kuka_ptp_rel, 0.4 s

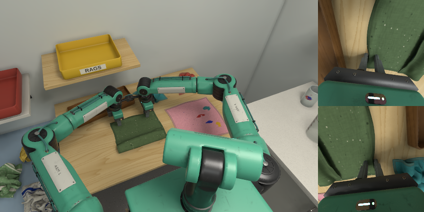R joints 91 22 -100 82 92 -80 -30, 657 -78 13, 1 0 -100, 100 -1 1, 20. L joints 92 22 -101 81 93 -80 -32, 659 82 13, -1 0 -100, -100 0 1, 20. Torso joints 617. Base. Camera -68 157 921, 61 -27 -74, -39 -92 1

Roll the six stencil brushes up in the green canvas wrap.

R: PTP_REL {A1 0.09, A2 0.27, A3 0.05, A4 0.74, A5 0.00, A6 -0.13, A7 0.37}
R: GRIP(13.8)
L: PTP_REL {A1 0.01, A2 0.49, A3 0.06, A4 1.01, A5 -0.31, A6 0.41, A7 0.57}
L: GRIP(14.2)
